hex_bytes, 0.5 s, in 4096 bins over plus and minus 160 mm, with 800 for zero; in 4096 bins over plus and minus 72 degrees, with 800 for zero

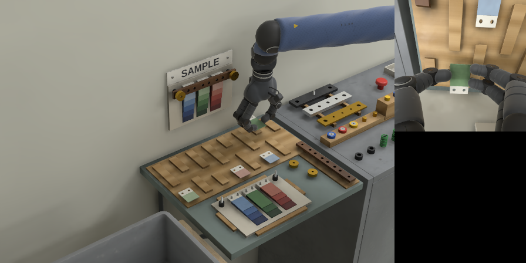R 186 1171 1705, -3 100 4, -81 0 -59, 32, tips 0 -28 159, 15 27 160, -15 26 160. Base. Camera 1225, 0 57 82, 100 0 0

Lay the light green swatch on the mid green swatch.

C90BD87B97F881E801E3F800800800800800800800800800800800800
